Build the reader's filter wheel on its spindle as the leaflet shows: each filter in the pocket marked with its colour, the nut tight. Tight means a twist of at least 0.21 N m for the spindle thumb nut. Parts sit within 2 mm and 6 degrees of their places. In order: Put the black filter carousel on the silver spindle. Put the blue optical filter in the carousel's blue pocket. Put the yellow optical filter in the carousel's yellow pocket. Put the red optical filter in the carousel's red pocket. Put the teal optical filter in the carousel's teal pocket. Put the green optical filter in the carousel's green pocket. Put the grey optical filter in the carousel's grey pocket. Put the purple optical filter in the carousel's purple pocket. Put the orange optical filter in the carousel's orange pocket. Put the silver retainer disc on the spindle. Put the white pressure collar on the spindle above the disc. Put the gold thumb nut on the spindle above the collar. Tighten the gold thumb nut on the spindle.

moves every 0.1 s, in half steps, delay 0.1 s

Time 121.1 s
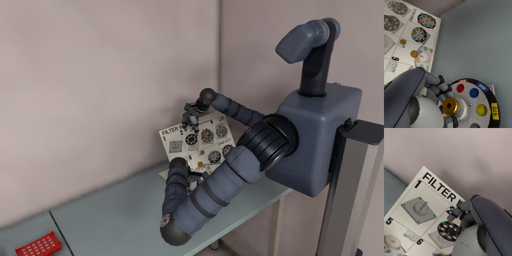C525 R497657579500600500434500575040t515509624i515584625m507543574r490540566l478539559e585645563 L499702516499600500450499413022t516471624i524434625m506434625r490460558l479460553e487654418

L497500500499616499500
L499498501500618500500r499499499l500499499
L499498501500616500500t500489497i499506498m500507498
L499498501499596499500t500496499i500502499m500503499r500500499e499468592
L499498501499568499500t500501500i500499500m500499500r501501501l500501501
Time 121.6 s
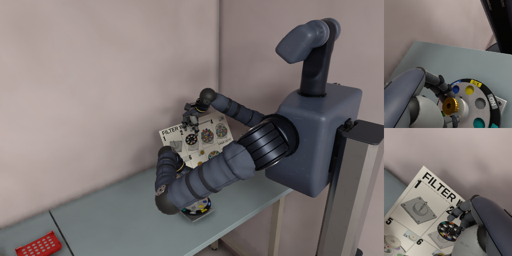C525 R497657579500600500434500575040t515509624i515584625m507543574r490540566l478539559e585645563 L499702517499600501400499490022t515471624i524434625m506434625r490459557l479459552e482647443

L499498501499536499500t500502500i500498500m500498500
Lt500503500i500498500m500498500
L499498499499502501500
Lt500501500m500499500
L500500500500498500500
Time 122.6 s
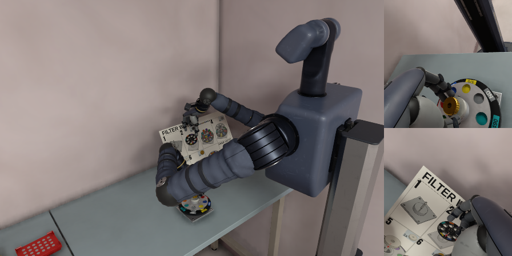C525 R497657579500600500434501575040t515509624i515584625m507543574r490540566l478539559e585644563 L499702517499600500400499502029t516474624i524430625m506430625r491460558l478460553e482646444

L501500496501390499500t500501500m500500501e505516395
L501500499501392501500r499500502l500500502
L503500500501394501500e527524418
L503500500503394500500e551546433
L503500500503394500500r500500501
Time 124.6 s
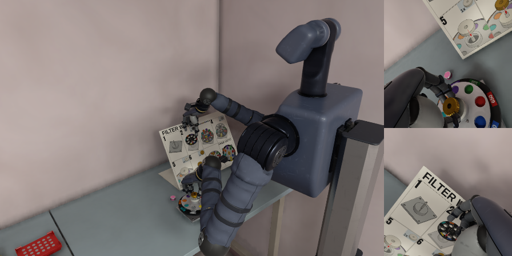C525 R497657579500600500434500575040t515509624i515584625m507543574r490540566l478539559e585645563 L500702517499600499566500424023t517472624i524433625m506434625r490460564l479461557e511671419

L500500497500610497500m500509497r500500497
L499500499500608497500
L499500499501604499500r500500497l500500498
L497500497501602499500
L496500499500600497500
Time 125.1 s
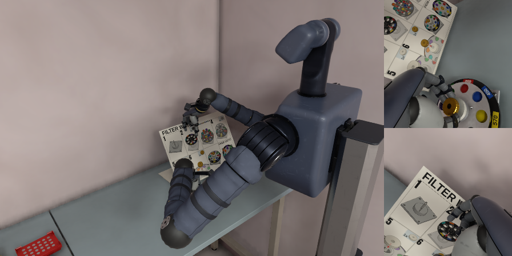C525 R497657579500600500434500575040t515509624i515584625m507543574r490540566l478539559e585645563 L500702517499600500471499404022t516471624i524434625m506434625r490460560l479460554e486653415

L497500500499602499500r500499498l500499498
L497500500499608499500
L497500500499612499500
L499500501500612500500m499510496r499499499l500499499
L499500501500602500500t499491498i499504499m500506498
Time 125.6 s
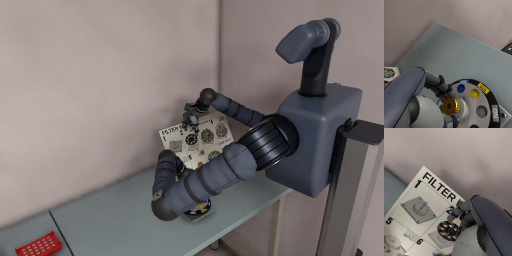C525 R497657579500600500434500575040t515509624i515584625m507543574r490540566l478539559e585645563 L499702517500600500404500471022t516471624i524434625m506434626r491459557l479459551e480646435

L499500501499580499500t500498500i500501500m500501500r500500501l500500501
L499500501497552500500t500501500i500499500m501499500r501501501l500501501
L499500501499524501500t500502500i500497500m500497500
Lt500503500i500496500m500496500
L499500499500502500500
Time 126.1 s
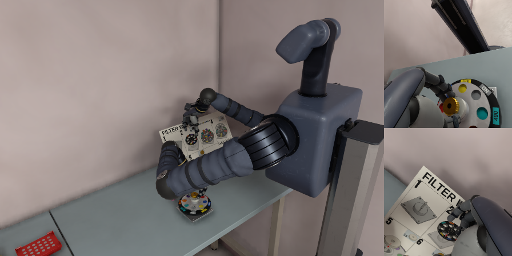C525 R497657579500600500434500575040t515509624i515584625m507543574r490540566l478539559e585645563 L499702517500600500405500532026t516473624i524432626m507432626r491459558l478459552e482643452

Li500499500
Lt499502500r499500503l501501502
L501500501500492500500r499500504l501501504
L500500500500474500500m500501500r500501504l500501503e492500479
L500500497500450500500r500499504
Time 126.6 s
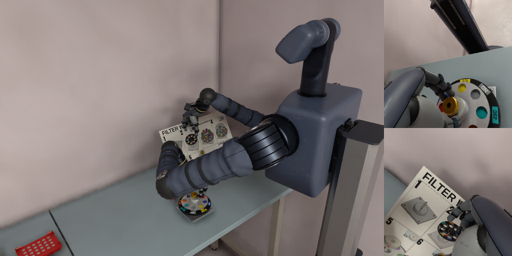C525 R497657579500600500434501575040t515509624i515584625m507543574r490540566l478539559e585645563 L499702517500600500405500530032t516476624i524429626m506429626r490460560l479460554e482643452

L500500497500422500500r500500504l500500502
L500500497500402500500
L501498496500396500500
L501498496501394501500r500500501l500500502
L501500499501396501500
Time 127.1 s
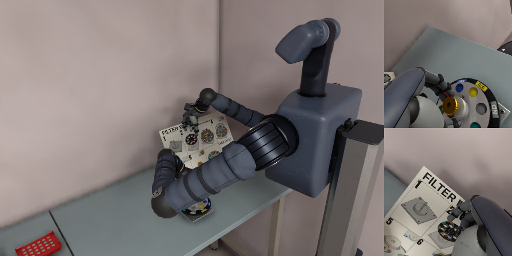C525 R497657579501600500434501575040t515509624i515584625m507543574r490540566l478539559e585645563 L499702517500600499409499459032t515476624i524429626m506430626r490460565l479461557e480647433

L503500500503398500500l500500502
L504498501503398500500m500500499e557552438
L504498498503396500500e583574454
L503502497500392500500
L501500501500392503500
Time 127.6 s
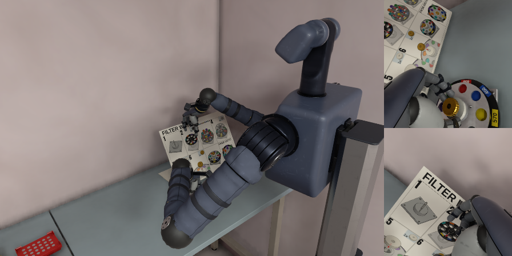C525 R496657579501600500434501575040t515509624i515584625m507543574r490540566l478539559e585644563 L500702516501600500483500402032t515476624i524429626m506430625r490460566l478461559e491657414

L502500504500394503500
L500500503500394503500t500499500i500501500
L501500501499392501500t500494499i499504500m500502500
L504498501499400501500t500495500i500506500m500504500
L501500501497422503500t500495500i500506500m500504500e548518563
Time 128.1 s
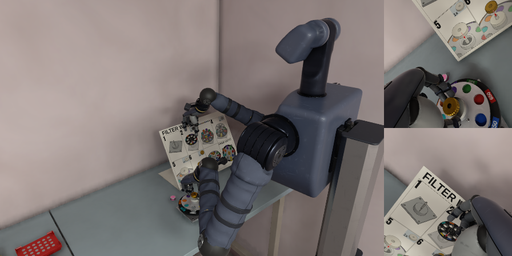C525 R497657579501600500434501575040t515509624i515584625m507543574r490540566l478539559e585644563 L500702517501600501573500432030t515475624i524430626m506430625r490460566l478461559e517674421

L501500501497454503500t500497500i500501499m500504500
L499500499499498501500t500497499i499503499m500502499
L500502497499540499500t501490497i499505498m500504498r500500498l501500498
L500500497499574501500t502483495i499509498m500507497r500500497
L500500497500596500500l501500497
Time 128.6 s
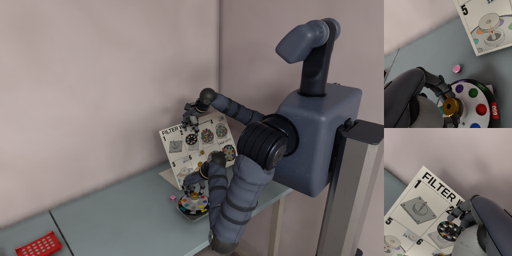C525 R497657579500600500434501575040t515509624i515584625m507543574r490540566l478539559e585645563 L500702517500600500587500451024t516472624i524434625m506433625r490460565l479461559e521675426

L499500499500606500500i499509498r500500497
L499500499500608500500r500500497l500500498
L499500499501608499500l500500498
L497500500500606497500t500485496r500500497l500499498
L497500500500604497500
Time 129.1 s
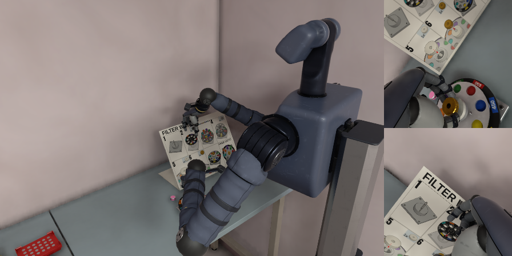C525 R497657579500600500434500575040t515509624i515584625m507543574r490540566l478539559e585645563 L500702516499600499511500401022t516471624i524434625m506433625r490460561l479461555e496661413

L497500500501604499500r500499497l500499498e446452537
L497500500501604499500
L497500500500606497500
L497500503499608499500r499499498l500499498
L497500503500608500500
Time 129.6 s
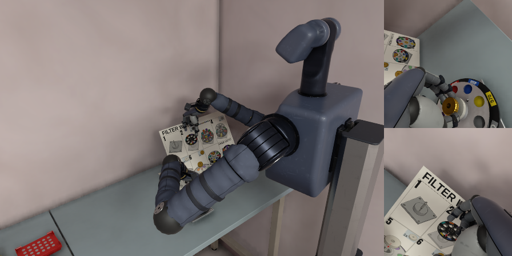C525 R497657579500600500434500575040t515509624i515584625m507543574r490540566l478539559e585644563 L499702516499600500424499435022t516470624i525434625m506433625r491459558l479459553e482649425

L500500503501608499500
L500500503499602499500t500490497i499507498m500505498r500499500e500472600
L500498503499580499500t500497500i500502500m500501500r500500501
L500498503500556500500t500501500i500499500m500499500l500500501
L500500500500530500500t500502500i500498500m500498500
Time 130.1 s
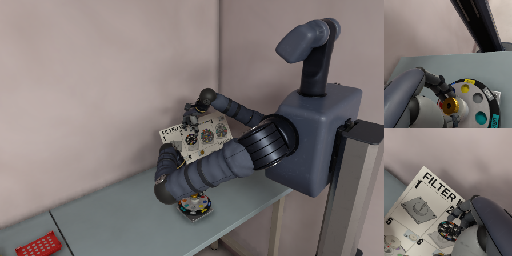C525 R497657579500600500434501575040t515509624i515584625m507543574r490540566l478539559e585645563 L499702517500600500402500520023t516471624i525434625m507433625r490458556l478458551e481643449

Lt499503500i500497500m500496500
L500500500m500497500
Li500498500
Lt500502500i499499500m500501500r500500502l500500501
Lt500502500r500503503l501503503
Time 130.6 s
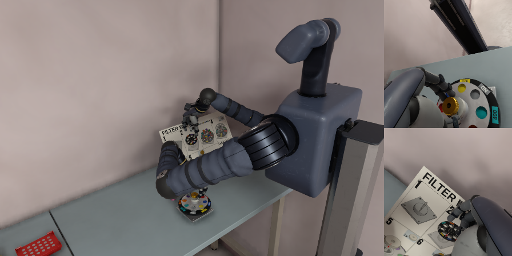C525 R497657579500600500434500575040t515509624i515584625m507543574r490540566l478539559e585644563 L499702517500600500405500532030t515474624i525430626m507429625r490459557l478458552e482642452

L500500500500486500500r500501506l501501503
L501500499500464500500l501503504
L500500497500436500500r500500503
L498500496501408501500t500501500r500500502l501501503e490516411
L498500496501390501500r500500502
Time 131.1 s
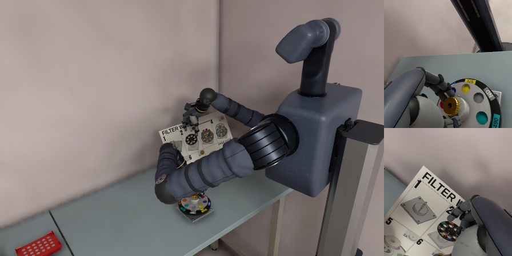C525 R497657579500600500434501575040t515509624i515584625m507543574r490540566l478539559e585644563 L499702517500600500400500506031t515476624i524430626m507430625r490460563l479462557e481644446

L501498496500384500500
L503498497501386499500r500500502l500500501
L503498500503388500500e538540412
L503500500501390501500e567564431
L503500500501392501500l500499501
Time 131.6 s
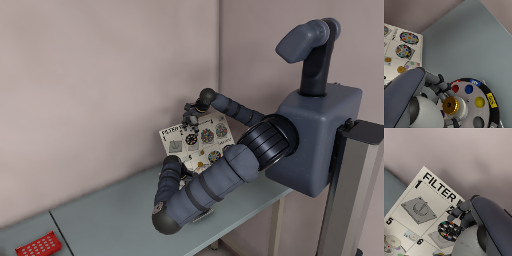C525 R497657578500600500434501575040t515509624i515584625m507543574r490540566l478539559e585644563 L499702516500600499436499423032t515477624i524430626m507430625r490460566l479462559e484651420

L503500500501392501500e580562473
L503500503501390501500
L503500503500386503500t500498500i500502500
L501498501500384503500t500493499i499504499m500502500r500500499l500500499
L501498501500392503500t501488498i499507499m500505499r500500497l500500497
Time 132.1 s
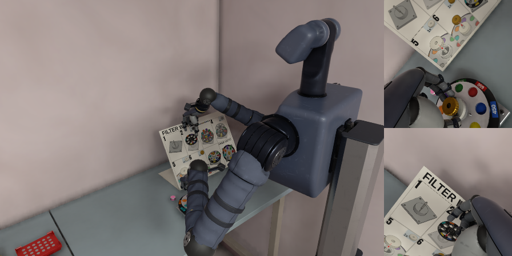C525 R497657578501600500434501575040t515509624i515584625m507543574r490540566l478539559e585645563 L500702516501600500542499409032t515476624i524430626m507430625r490460566l479461560e507668415

L501498501499416501500t500496500i500506500m500504500r500499500l501500500
L501500501497454503500t500502500i500499500m500501500r500500501l500500501e530510539
L500500500497502503500t501496499i500502499m500502499r500500501l500500501
L499502499499548501500t502488497i499505498m499505498r500500497l500500498
L499500499500584500500t502483495i499508498m499507498e417464442
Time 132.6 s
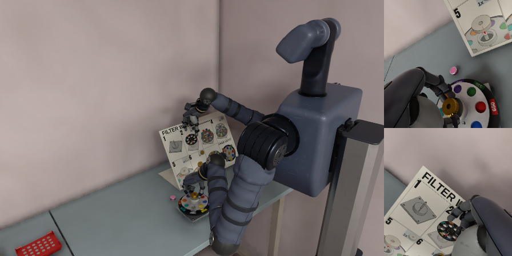C525 R497657579500600500434501575040t515509624i515584625m507543574r490540566l478539559e585644563 L500702517500600500584500446025t515473624i524432625m507432625r490460566l479461559e522675425

L499500499500606500500r500500497l501499497
L499500499500616500500i499508498r500500497
L497500500500616497500t500485496m501507498l501499498
L497500500500610497500r500500497l500500498
L497500500501606499500r500500497l500500498e429442524
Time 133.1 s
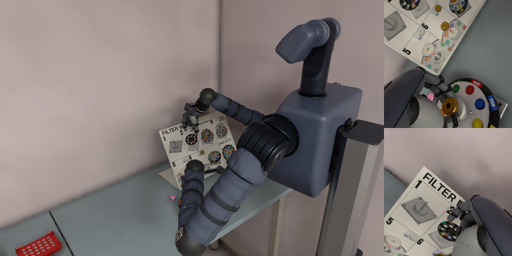C525 R497657578500600500434500575040t515509624i515584625m507543574r490540566l478539559e585644563 L500702516499600499505499400022t516470624i524434625m506433625r490460561l479460556e495660413

L497500500501606499500
L497500500500606497500t499485496r500499497l500499498
L497500503499610499500
L497500503499614499500
L499500501499616499500r500499499l500499498
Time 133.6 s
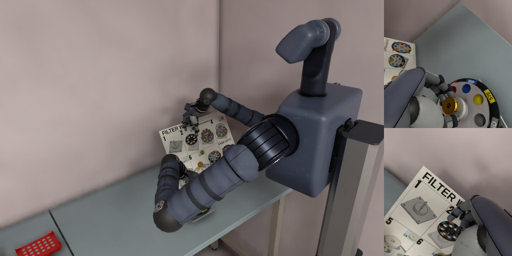C525 R497657579500600500434500575040t515509624i515584625m507543574r490540566l478539559e585645563 L499702516499600500419499441022t516470624i524434625m507433625r490459557l478459552e482649427

L500500503499614499500t499488496i499507498m500506498l500499499
L500498503499594499500t500496499i500502499m500502499l501500500e502472592
L500498503500568500500t500501500i500499500m500499500r500501501l500501501
L500498500500538500500t500502500i500498500m500498500
L500498500t500503500i500497500m500497500
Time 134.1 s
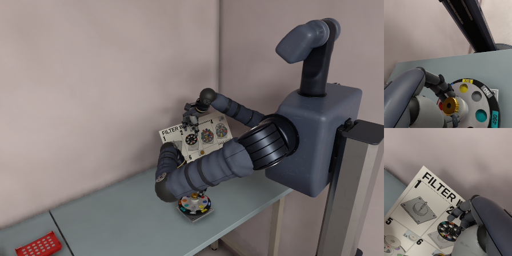C525 R497657579500600500434501575040t515509624i515584625m507543574r490540566l478539559e585645563 L499702517500600500404500527024t516471624i525432625m507432625r490459557l479458552e481643451

L500500500
hold
Lt500502500i499500500m500501500r500500502l501500502
Lt499503500m500501500r500500504l501502503
L501500499500490500500r500501504l501502505
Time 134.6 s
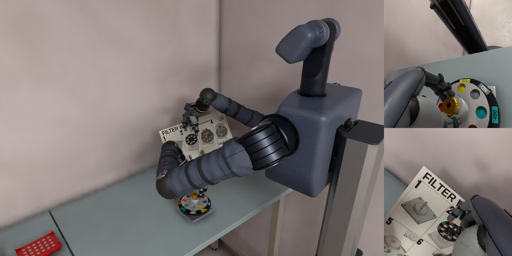C525 R497657579500600500434500575040t515509624i515584625m507543574r490540566l478539559e585645563 L499702517500600500405500532030t516474624i524430625m507430625r491460558l478459553e482642452

L501500499500470500500l500501504
L500500497500444500500r500500502l500500503
L499500499500416500500r500500502l500500502
L500500497500396500500l500500502
L501500496501388501500r500500502e499516392
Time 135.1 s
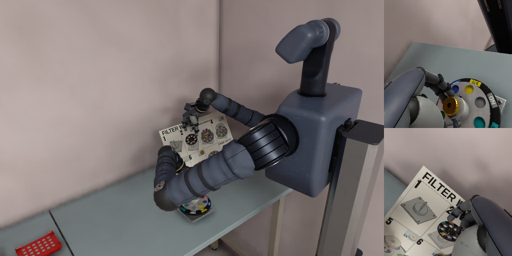C525 R497657579500600500434501575040t515509624i515584625m507543574r490540566l478539559e585645563 L499702517500600499402499482031t515476624i524430625m507430625r491460563l479461558e481646442

L501500496501388501500
L501498499503390500500r500500502e524524410
L503498500503394500500e558556426
L503500500501394501500e576566445
L503502500501392501500
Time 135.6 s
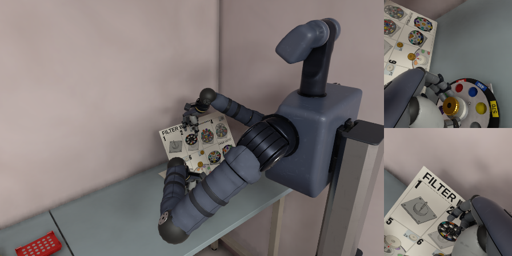C525 R497657579501600500434501575040t515509624i515584625m507543574r490540566l478539559e585645563 L499702516500600499464499407032t515476624i524430625m507430625r491460566l478461559e486653418

L503500500501390501500
L503500503501388501500i500499500e607572514
L502498504500386503500t500495499i500502500m500502499r499499500
L501498501499394501500t501490498i500504499m500505499r500500497l501500497
L503498500499416501500t500500501i500500501m500500501r500500499l501500500
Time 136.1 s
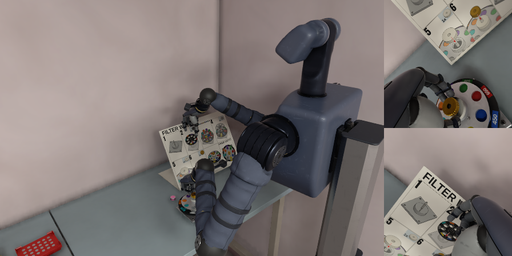C525 R497657578501600500434501575040t515509624i515584625m507543574r490540566l478539559e585645563 L500702517501600500553500415031t515476624i524430625m507430625r490460566l478461559e512671417

L501500501497450503500i500503501m500500501r500500501
L500502500497498503500t501499500i500501500m500501500
L499502499499542501500t501488497i499506498m499507498r500499499l500500499
L497500497500580500500t501481495i499508498m499510497r500500497l500500497
L499500499500602500500i499508498e390446445
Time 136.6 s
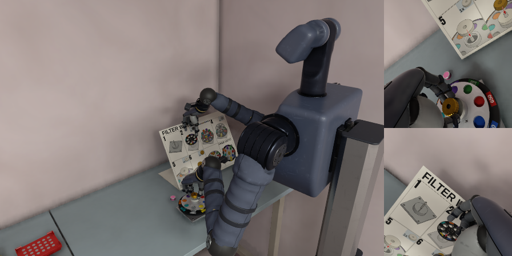C525 R497657579500600500434500575040t515509624i515584625m507543574r490540566l478539559e585644563 L500702517500600500567500426023t516471624i523433625m506433625r490460565l479461559e520675421

L499498499500612500500t500485496r500500497l501500497
L497500497500612500500i499508498r500500497
L496500499500610497500l501499498e408434505
L497500500500608497500t499486496r500500497l500500498
L497500500501608499500
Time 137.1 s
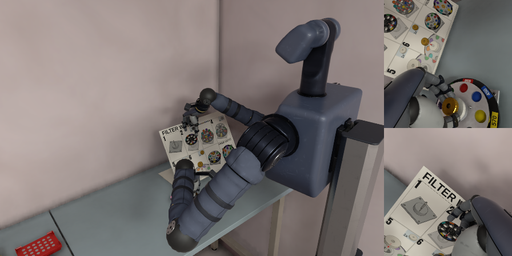C525 R497657579500600500434500575040t515509624i515584625m507543574r490540566l478539559e585645563 L500702516499600499472499404022t517470624i524434625m506434625r491460560l479460555e492658414

L497500500501608499500r500499497l500500498
L496500502500610497500
L497500503499612499500
L497500503500614500500r499499499l500499499
L499498501500610500500t499489497i499506498m500506498
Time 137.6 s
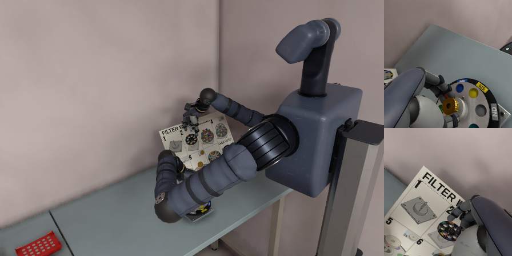C525 R497657579500600500434500575040t515509624i515584625m507543574r490540566l478539559e585645563 L499702517499600500404499473022t516470624i524434625m506434625r491459557l479460552e482649433

L500498503499588499500t500496499i500502499m500502499r500499500
L500498503499562499500t500501500i500499500m500499500r501501500l500501501
L499498501500534500500t500502500i500498500m500498500
Lt499503500i500497500m500497500
hold
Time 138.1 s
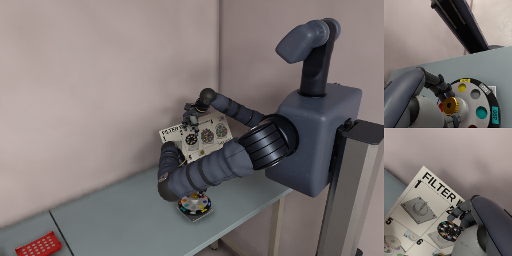C525 R497657579500600500434500575040t515509624i515584625m507543574r490540566l478539559e585645563 L499702517500600501405500532026t517472624i524431625m505431625r491460557l478460552e483644452

hold
L501500499499482501500i500501500
L503500500499458501500i500501500
L500502497500430500500t500502500r500501502l501500502
L500500497501408499500t499502500r499499505l500500503
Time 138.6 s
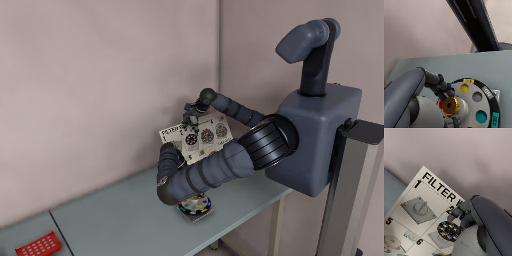C525 R497657579500600500434501575040t515509624i515584625m507543574r490540566l478539559e585645563 L499702517499600500401499511029t516474624i524430625m505430625r491460557l478460553e483646448

L498500496501398499500
L500500497500396500500i500499500r499500503
L501500499501396501500m501500500r500500502l500500502
L503498500501396501500
L504498498503396500500r500500501
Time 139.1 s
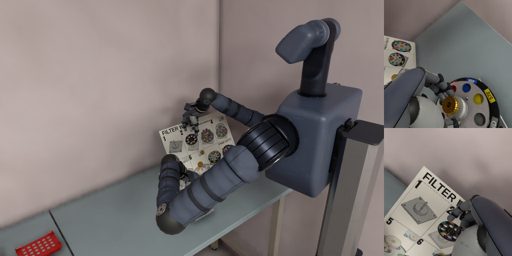C525 R497657578500600500434501575040t515509624i515584625m507543574r490540566l478539559e585645563 L499703516499600499427499432031t515476624i524430625m506429625r490460562l478460556e484652425

L504500498503396500500
L503500500501396501500t500501500r500500502l501500501e564550469
L504500501501396501500r500500502
L503500503499396501500r500500502l500500501
L503500503499396501500t500498500i500503500m500503500r500500502l500501502
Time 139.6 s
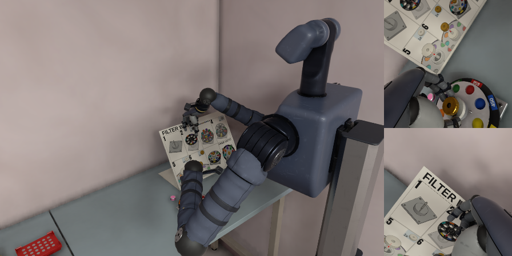C525 R497657578501600500434501575040t515509624i515584625m507543574r490540566l478539559e585644563 L500702516501600500524500403032t515476624i524429625m506430625r490460565l479460558e498662413

L501500501500394503500t500496500i500501500m500502500r500500501
L501500501499398501500t500491499i499504500m500504499r500500498l501500499
L503500500499418501500t500498500i500502500m500503500r499500500l501500500e569526564
L503500500497446503500t500502500i500504500m500505500r500500501
L501500501497490503500t501498500i500501500m500502500r500500501l500500501
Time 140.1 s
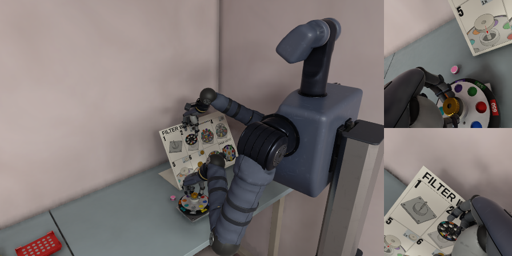C525 R497657579500600500434501575040t515509624i515584625m507543574r490540566l478539559e585644563 L500702517500600501589500455026t515473624i524432625m507432625r490460565l479461559e523676425

L500502500497532500500t501490498i499504499m500504498r500500498l500499498e467490477
L500502497499570499500t501483496i499507498m499507497r500500497l500500497
L500500497500592500500r500500497l501500497
L499500499500602500500t500484496i499508498m500508498r500500497l501499498
L499500499500606500500i499509498m500508497r500500497l501499498
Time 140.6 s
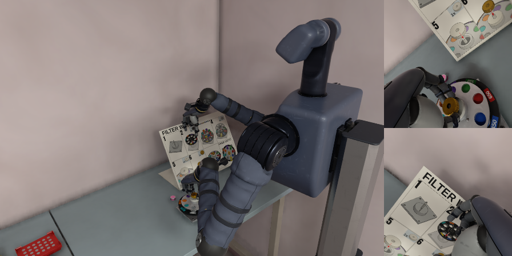C525 R497657578500600500434500575040t515509624i515584625m507543574r490540566l478539559e585644563 L500702516499600500557500418022t516471624i524433625m506433625r490460563l479461556e512671419

L499500499501606499500r500500497l500500498
L499500499500604497500r500500497l500500498
L497500500500602497500
L497500500500600497500t499485495r500499497l500499498
L497500500501602499500
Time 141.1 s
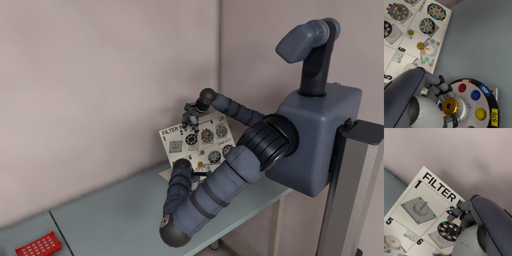C525 R497657579500600500434500575040t515509624i515584625m507543574r490540566l478539559e585644563 L500702516499600499473499404022t516471624i524434625m506434625r490460559l479460554e487654415

L497500500501604499500
L499500501500606500500r500499499l500499499
L499500501500606500500
L499500501499606499500
L500500503499604499500t499488497i499507498m500506498
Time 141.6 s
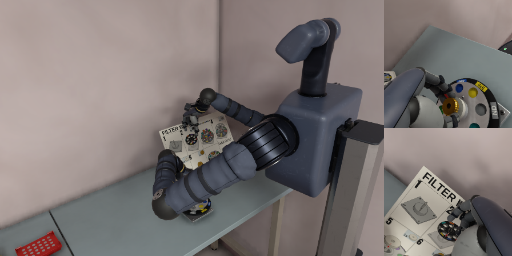C525 R497657579500600500434500575040t515509624i515584625m507543574r490540566l478539559e585644563 L499702517499600500403499476022t516470624i524434625m506433625r490458557l478459552e480647434

L500500503499584499500t500496499i499502499m500503499e502474583
L499498501500560500500t500501500i500499500m500499500
L499498501500534500500t500502500i500498500m500498500
L500500500t499503500i500497500m500497500
hold
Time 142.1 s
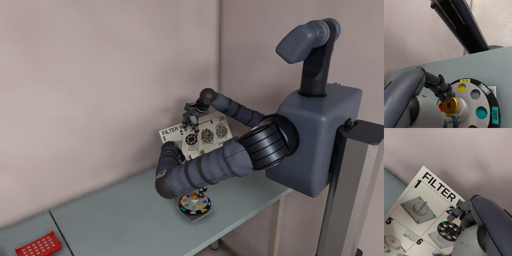C525 R497657579500600500434500575040t515509624i515584625m507543574r490540566l478539559e585645563 L499702517500600500405500532026t516472624i524431625m506432625r490458557l478458552e481642452

Lt500502500m500498500
L500500500499498501500t500502500m501500500r500501502l500501501
L500500500499480501500t500502500r500500504l500500503
L500500500500456500500r500501503l500502505
L500500497500424500500l500501503
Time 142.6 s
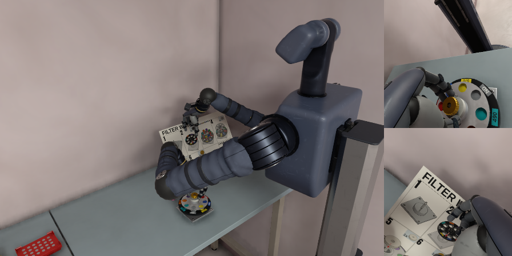C525 R497657579500600500434501575040t515509624i515584625m507543574r490540566l478539559e585645563 L499702517500600499402500522031t516475624i524429625m506430625r490459559l478459553e481642451

L501500496501398501500m500499500r500500502
L500500494501386501500t499501500r500500502l500500502
L501498496503382500500
L503498500503384500500r500500502e520524402
L504498501503386500500r500500502l501500501e561558420
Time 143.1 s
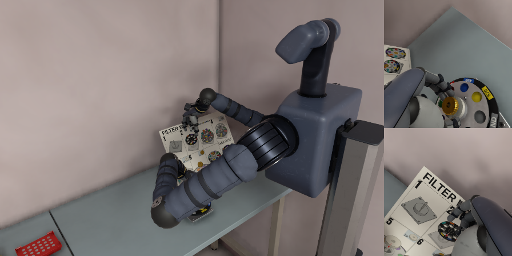C525 R497657578501600500434501575040t515509624i515584625m507543574r490540566l478539559e585645563 L499703516499600499420499440032t515476624i524429625m507428625r490459562l478460557e481648427

L504500501503388500500m500501500l501500501e591580440
L503502497501390501500i500501500r500501503l501501502
L501500499500390503500t500497500i499502500m500501500e597568486
L501500501500386503500t501487497i499507499m499507498r499500500l500500499
L501500501501398501500t502478494i499511497m499510496r500500497l500500497
